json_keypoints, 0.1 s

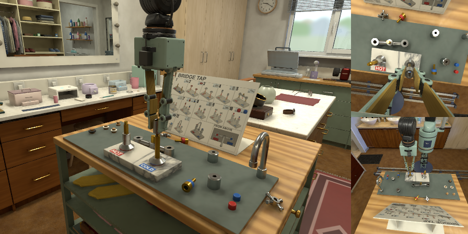R 805 -236 1033, 0 0 -100, -1 -100 0, 27. Camera 323 -681 1257, 75 59 -30, 63 -78 4
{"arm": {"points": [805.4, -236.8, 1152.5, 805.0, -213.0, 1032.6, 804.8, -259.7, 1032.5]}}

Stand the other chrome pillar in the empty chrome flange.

{"arm": {"points": [805.6, -236.8, 1143.9, 805.3, -218.3, 1023.9, 805.1, -254.5, 1023.8]}}
